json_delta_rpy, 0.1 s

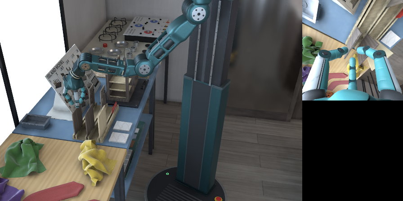R 450 -418 188, 0 0 -100, -41 91 0, 27, tips 0 -22 153, 19 11 152, -19 11 152. Base. Camera 1406 690 1120, -69 -48 -54, -58 82 1

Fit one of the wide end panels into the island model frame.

{"arm": {"position": {"x": -0.4, "y": -0.3, "z": -4.4}, "rotation": {"roll": -0.2, "pitch": 0.0, "yaw": 0.0}, "grip": 0.18}}
